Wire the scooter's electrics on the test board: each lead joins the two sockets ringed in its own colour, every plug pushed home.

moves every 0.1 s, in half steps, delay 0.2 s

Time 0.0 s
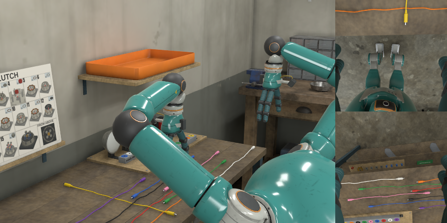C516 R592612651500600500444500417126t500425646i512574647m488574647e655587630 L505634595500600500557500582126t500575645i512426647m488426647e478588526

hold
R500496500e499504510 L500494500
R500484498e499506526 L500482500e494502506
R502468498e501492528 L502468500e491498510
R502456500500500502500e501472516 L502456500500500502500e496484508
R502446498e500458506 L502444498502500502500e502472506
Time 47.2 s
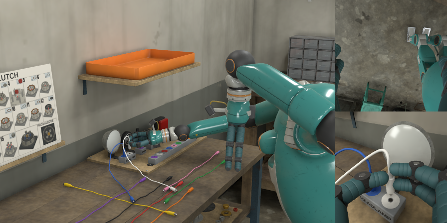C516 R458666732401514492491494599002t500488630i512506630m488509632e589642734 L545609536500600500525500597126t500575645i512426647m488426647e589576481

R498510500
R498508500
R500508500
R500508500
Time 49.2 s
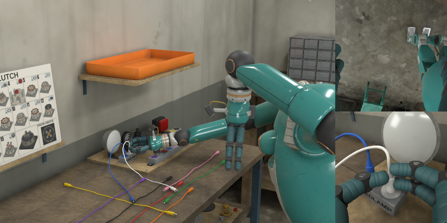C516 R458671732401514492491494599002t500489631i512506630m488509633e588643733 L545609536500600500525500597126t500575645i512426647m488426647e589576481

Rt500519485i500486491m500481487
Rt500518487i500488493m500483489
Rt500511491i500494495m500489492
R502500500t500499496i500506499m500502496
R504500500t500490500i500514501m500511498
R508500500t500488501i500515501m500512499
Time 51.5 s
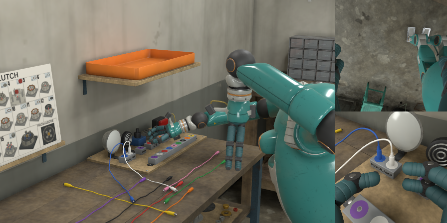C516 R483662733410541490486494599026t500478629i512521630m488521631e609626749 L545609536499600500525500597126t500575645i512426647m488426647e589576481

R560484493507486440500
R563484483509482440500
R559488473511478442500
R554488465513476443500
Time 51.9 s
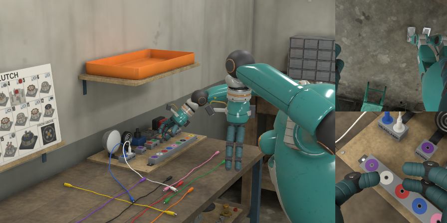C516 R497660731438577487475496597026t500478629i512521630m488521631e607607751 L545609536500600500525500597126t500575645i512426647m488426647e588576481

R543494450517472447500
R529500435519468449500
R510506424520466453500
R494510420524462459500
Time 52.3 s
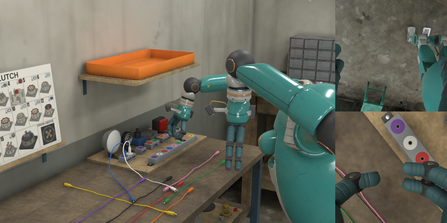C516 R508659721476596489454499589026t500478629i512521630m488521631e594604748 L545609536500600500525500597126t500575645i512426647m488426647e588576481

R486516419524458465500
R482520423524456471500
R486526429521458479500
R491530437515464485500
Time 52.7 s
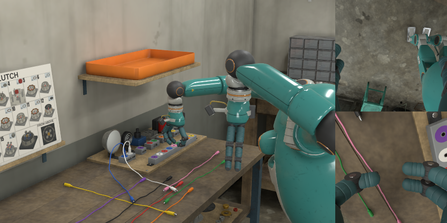C516 R507663704503600504429500570026t500478629i512521630m488521631e572606734 L545609536500600500525500597126t500575645i512426647m488426647e588576481

R499534452511474491500
R504534464506484496500
R505522480502492500500
hold
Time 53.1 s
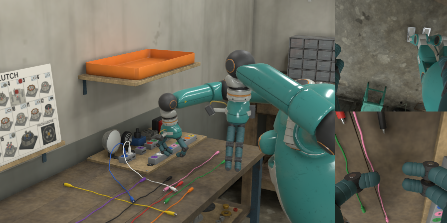C516 R507670693509598515416500554026t500478629i512521630m488521631e563609725 L545609536500600500525500597126t500575645i512426647m488426647e588576481

hold
hold
hold
B503504500
B509512500
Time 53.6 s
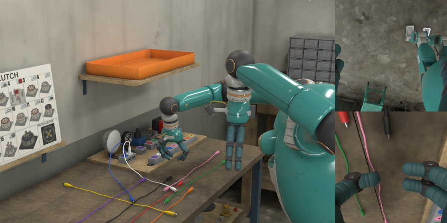C516 R507671692509598515415499553026t500478629i512521630m488521631e563610725 L545609536500600500525500597126t500575645i512426647m488426647e589576481

B515520500
B520525499
B523529499
B524530499
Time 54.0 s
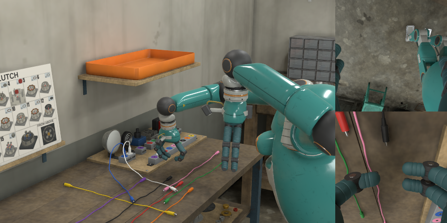C516 R501671687509599515415499553026t500478629i512521630m488521631e556610719 L539609532499600500525500597126t500575645i512426647m488426647e581576475

B523529500
B521526500
B516521499
B510514499
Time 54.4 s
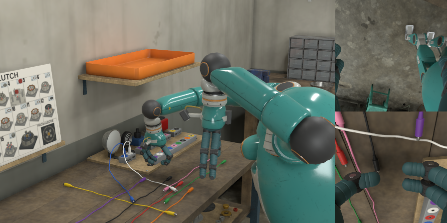C516 R488671677509598515415500553026t500478629i512521630m488521631e543610710 L525609522500600500526500597126t500575645i512426647m488426647e567576466

hold
hold
hold
hold
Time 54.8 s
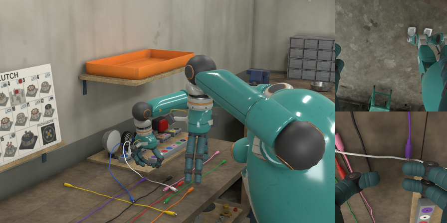C516 R483671673509598515415500553026t500478629i512521630m488521631e540610707 L520609517500600500526500597126t500575645i512426647m488426647e564576463

hold
hold
hold
hold
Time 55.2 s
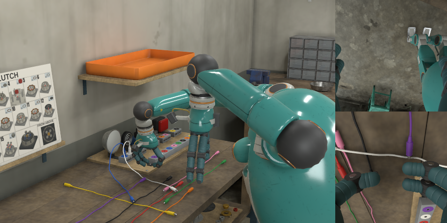C516 R483671674509598515415500553026t500478629i512521630m488521631e540610707 L520609518500600500526500597126t500575645i512426647m488426647e564576463

R483508511
R469516520
R467518520
R473514519500498500500
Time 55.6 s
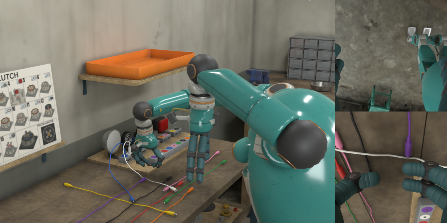C516 R481672675509598515415500553026t500478629i512521630m488521631e539611705 L521609518499600500526500597126t500575645i512426647m488426647e564576463

R483508511
R496502504500500500500
R500500500
hold
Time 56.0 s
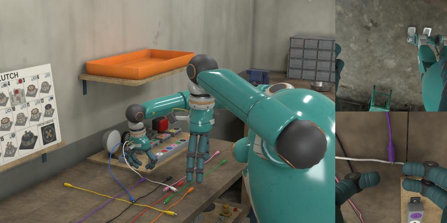C516 R476675679509599515415500553026t500478629i512521630m488521631e537611703 L520609518500600500526500597126t500575645i512426647m488426647e564576463

R500504500
R496522494500498500500
R491542489
R491548489500498500500
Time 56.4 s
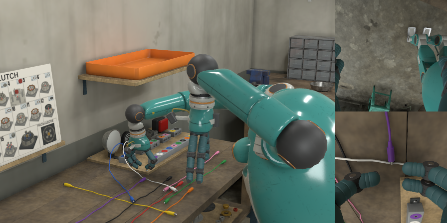C516 R475677678509599515415500552026t500478629i512521630m488521631e537612703 L521609518499600500526500597126t500575645i512426647m488426647e564576463

R492540492
R494532494
R498526498
R500520500
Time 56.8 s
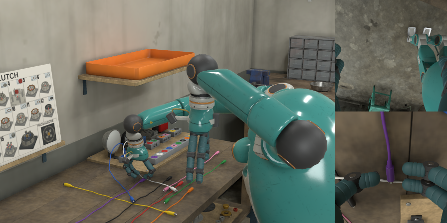C516 R474686676509598515414500552026t500478629i512521630m488521631e535617699 L520609518500600500526500597126t500575645i512426647m488426647e564576463

R500514502
R500508500
hold
Ri500501502
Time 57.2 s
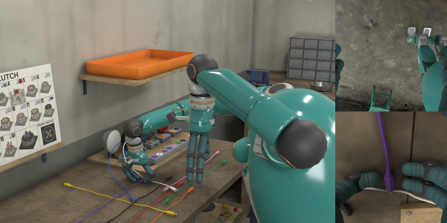C516 R473689676509599515414500552026t500478629i512520629m488521631e535618699 L521609518499600500526500597126t500575645i512426647m488426647e564576463

hold
Rt500504500i500498502m500496500
Rt500505500i500497502m500495500
Ri500496501m500495500
Rt500503500i500496501m500495500
Rt500503500i500496501m500495500
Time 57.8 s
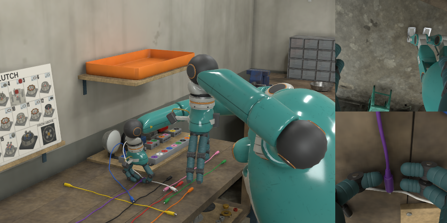C516 R473689676508599515415499552018t500482630i512518629m488517631e535618699 L520609518500600500526500597126t500575645i512426647m488426647e564576463

Rt500503500i500496501m500495500
Rt500503500m500495500
Rt500504500i500497502m500495500
Rt500501500i500497502m500495500
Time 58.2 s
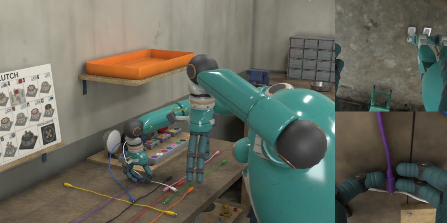C516 R473689676508599515414500552010t500485630i512513629m488511631e535619699 L521609518500600500526500597126t500575645i512426647m488426647e564576463

Rt500498500i500496502m500501500
Ri500496501
Ri500496501
Ri500496501
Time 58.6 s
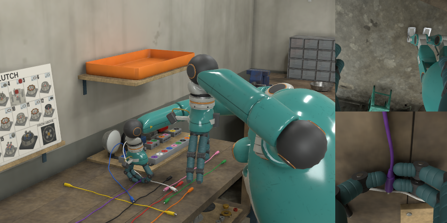C516 R473689676508599515414500552008t500485630i512510630m488510631e535618699 L520609518500600500526500597126t500575645i512426647m488426647e564576463

Ri500496501
Ri500496501
Ri500496501
Rt500505497i500499499m500497498
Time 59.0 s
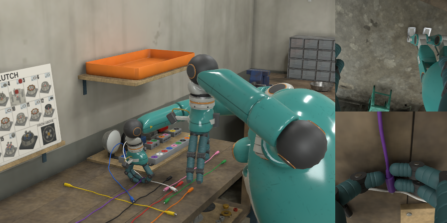C516 R473689676508599515414500552007t500484630i512506630m488511631e535618699 L521609518500600500526500597126t500575645i512426647m488426647e564576463

Rt500514492i500493495m500490494
Rt500520487i500488492m500484491
Rt500520486i500485490m500482489
Rt500520486
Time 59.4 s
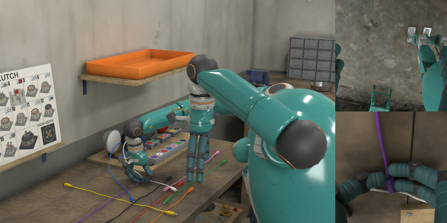C516 R473689676508599515414500552003t500487629i512505629m488511630e535619699 L520609518500600500526500597126t500575645i512426647m488426647e564576463

R502498500
R502492500t500520485i500485491m500481489
R500484500t500519486m500482489
R500478500t500516489i500488493m500484491
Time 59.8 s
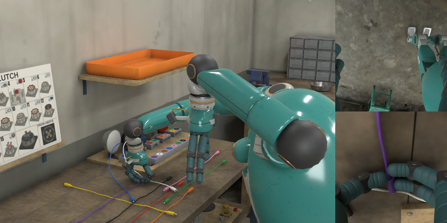C516 R474688676509598515414500552002t500488629i512504629m488511631e535618699 L520609518500600500526500597126t500575645i512426647m488426647e564576463

R500474500i500488494m500485492
R500474500t500516489
R500484500i500488493m500485491
hold
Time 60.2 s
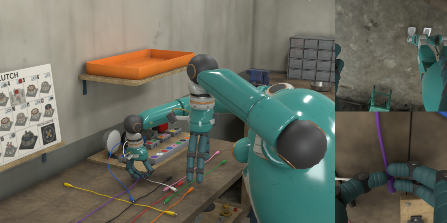C516 R474683676509599515414500552002t500487630i512504630m488510632e535615700 L520609518499600500526500597126t500575645i512426647m488426647e564576463

hold
R500468500494500504500
R500432498488502507500
R500406496475504515500t500518488i500487492m500484490
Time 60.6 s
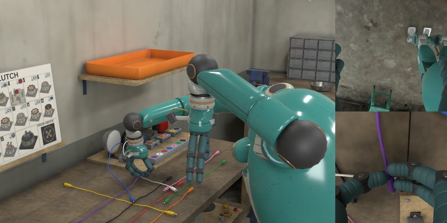C516 R474680676508599513414500552002t500487630i512504630m488510632e536614701 L520609518500600500526500597126t500575645i512426647m488426647e564576463

R502396496465506522500
R502392496458510528500t500519486i500486491m500482489
R502394494454512530500t500521484i500484489m500481487
R503394490452514534500t500522483m500480487
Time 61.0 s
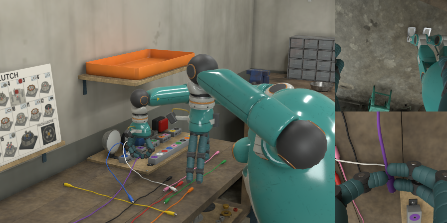C516 R474657675492599489417499556002t500488630i512503630m488510632e545606713 L520609518500600500526500597126t500575645i512426647m488426647e564576463

R501394488454518536500i500483489
R501394488458522536500
R501392486460524536500
R501390482464528536500
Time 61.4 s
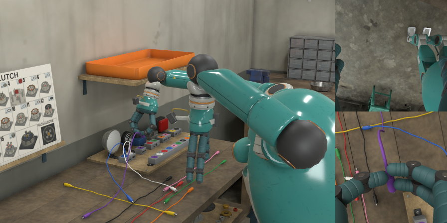C516 R474632672464584460425499567002t500488631i512503630m488510632e561603724 L520609518500600500526500597126t500575645i512426647m488426647e564576463

R499392482468530534500
R499390482472532535500t500522483i500484489
R501394488478536535500t500518487i500487492m500483490
R503418514482540535500t500517488i500488492m500484490
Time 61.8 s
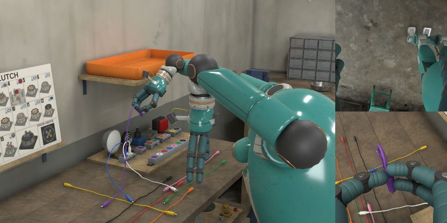C516 R473607668434560454443500582002t500488631i512503630m488510632e572599730 L520609518500600500526500597126t500575645i512426647m488426647e564576463

R506450540484540533500
R509498559489538527500t500520486i500486491m500482489
R511536563491536524500t500518488i500488492m500484490
R513550561495534520500
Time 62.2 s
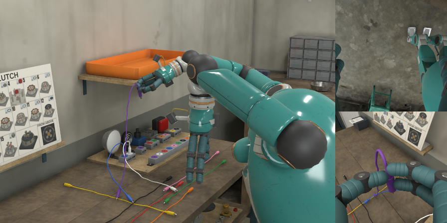C516 R474596675412537471469499595002t500488631i512503630m488510632e585595733 L521609518500600500526500597126t500575645i512426647m488426647e564576463

R513552559497534518500t500518487i500487492
R513558567499534516500
R514566575499534514500
R514570581499528512500e536576500
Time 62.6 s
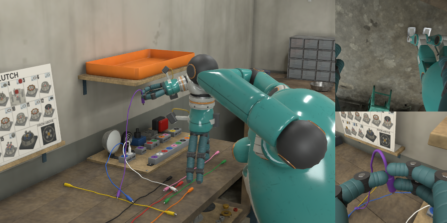C516 R477608689403524494493500600002t500488631i512503631m488510633e595602735 L520609518500600500526500597126t500575645i512426647m488426647e564576463

R512570581500518508500t500519486i500486491m500483489e542596494
R510576585502510502500t500518487i500487491m500484490e547604486
R509578587e547600478
R507580589500502500500e542594472
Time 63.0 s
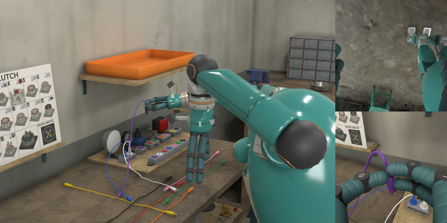C516 R479623708402518508508500600001t500488631i512503631m488510632e604621734 L520609518499600500526500597126t500575645i512426647m488426647e564576463

R503576588e529576473
R498576586e515558477
R494578586500500498500e503542482
R488574583e490514493
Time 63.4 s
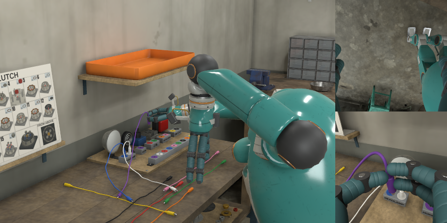C516 R479640727402518509509500600001t500488631i512503631m488510632e611637728 L521609518500600500526500597126t500575645i512426647m488426647e564577463

R482572577500500500500
R474562567t500519486i500486491m500483489
R471556555t500518487i500487491m500484490
R468542536t500520485i500486490m500482488
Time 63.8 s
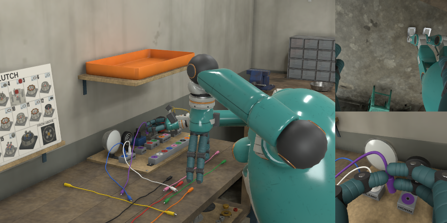C516 R475655745402518509509500600001t500488631i512503631m488510632e606636729 L521609518499600500526500597126t500575645i512426647m488426647e564576463

R469532522t500518487i500487491m500484490
R480516509
R494504502
hold
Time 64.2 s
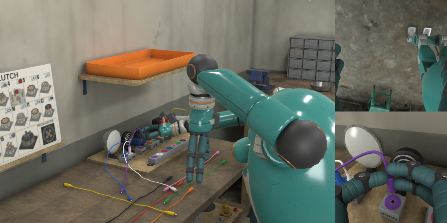C516 R469662750402518509509500600001t500488631i512503631m488510632e597634730 L520609518500600500526500597126t500575645i512426647m488426647e564576463

hold
R500510500494502504500
R498518500490502507500
R500520498490502507500
R502516498494502506500
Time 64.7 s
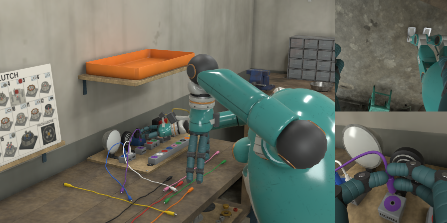C516 R469664750402517510510503599001t500488631i512503631m488510632e597636729 L520609518500600500526500597126t500575645i512426647m488426647e564576463

R502516500
R500514500
R498512500
R498508500
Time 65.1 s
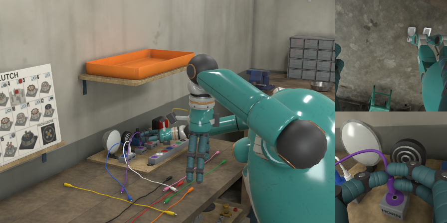C516 R469667750401514510511508599001t500488631i512503631m488510632e597639727 L521609518500600500526500597126t500575645i512426647m488426647e564576463

R500508500
R500508500
R502510500498500500500
R504512502t500519485i500486490m500482488
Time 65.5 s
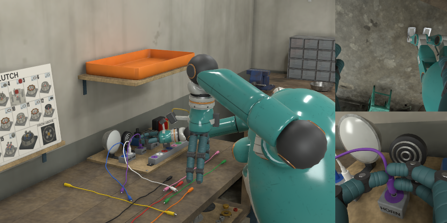C516 R469669750401513510511507599001t500488631i512503630m488510633e596640727 L520609518499600500526500597126t500575645i512426647m488426647e564576463

R504518502t500521483i500484489m500480487
R504526500t500523482i500483488m500479486
R504534500500500498500
R504538500
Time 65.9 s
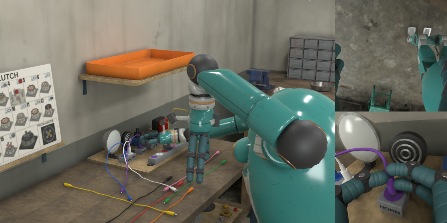C516 R469670751401512510511508599001t500488631i512503630m488510633e595640727 L521609518500600500526500597126t500575645i512426647m488426647e564576463

R504534500t500523481m500479485
hold
hold
R504524500
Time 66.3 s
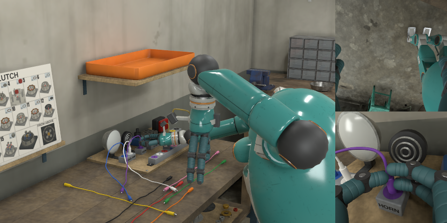C516 R469671751401511509510508599001t500488631i512503630m488510633e594641726 L521609518500600500526500597126t500575645i512426647m488426647e564576463

R504514500
R502506500
R502500500
R502498500
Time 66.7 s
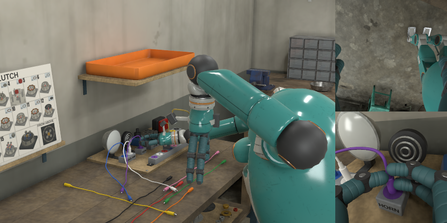C516 R469671751401513509511508599001t500488631i512503630m488510633e595640727 L520609518500600500526500597126t500575645i512426647m488426647e564576463

hold
Rt500522483i500484489m500480486
Rt500522482i500483488
Rm500479486
R500500500t500516487i500491493m500486490
R502502500t500502496i500506498m500500495
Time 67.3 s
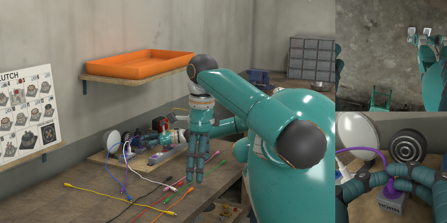C516 R469671751401513510511508599001t500488631i512503630m488510633e595640727 L520609518499600500526500597126t500575645i512426647m488426647e564576463

R504502500t500491499i500515500m500510498
R508500498t500488499i500517500m500512498
R518496497t500488500i500515501
R528486497t500495500i500507501m500505500
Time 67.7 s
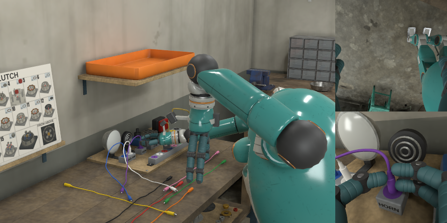C516 R470671751401513510511508599017t500482630i512515630m488517630e596640727 L520609518499600500526500597126t500575645i512426647m488426647e564576463

R536482498t500499500m500501500
R538478496t500501500
R532478496
R524482497
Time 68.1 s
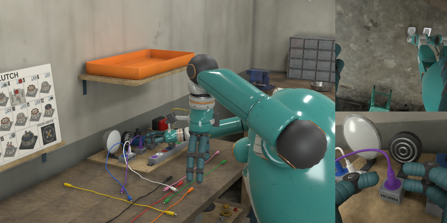C516 R477667750401513510511508599028t500477629i512522631m488521630e605639728 L520609518500600500526500597126t500575645i512426647m488426647e564576463

R514490499
hold
hold
hold
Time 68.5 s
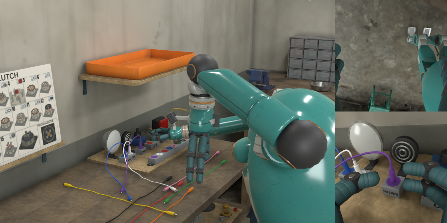C516 R480665750401513510511508599027t500477629i512522631m488521630e609638728 L520609518500600500526500597126t500575645i512426647m488426647e564576463

R532492498499500488500
R564484493497502474500
R575480488496508460500e563434513
R569480486493514448500e543420516
R561480483491522445500e521422515
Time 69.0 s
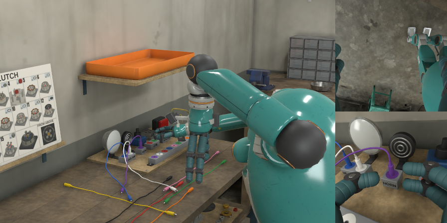C516 R489663749404527511513508599027t500477629i512522631m488521630e619629730 L520609518500600500526500597126t500575645i512426647m488426647e564576463

R557484477489528445500
R551484473487534449500
R546490464484538453500
R536492456480540457500
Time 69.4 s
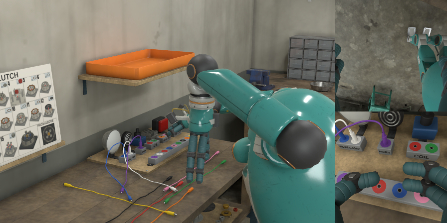C516 R503660744426563522533506594027t500477629i512522631m488521630e620614733 L520609518499600500526500597126t500575645i512426647m488426647e564576463

R527496447478542459500
R511502442478542463500e414528506
R495504440476540467500e402554499
R485510435472540468500
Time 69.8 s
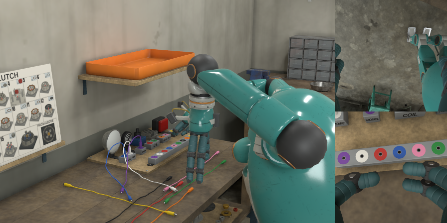C516 R511660734458586529561504579027t500477629i512522631m488521630e606611735 L521609518499600500526500597126t500575645i512426647m488426647e564577463

R478510431470544470500
R472516426467544472500e397530477
R466518426467544476500e413502479
R466522426469546482500e429498480
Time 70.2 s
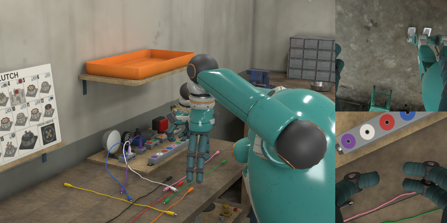C516 R509662719487598516583502555027t500477629i512522631m488521630e584621731 L520609518499600500526500597126t500575645i512426647m488426647e564576463

R466526426469548488500e445520477
R470528428472544495500
R475534433478536497500
R483536443484526499500
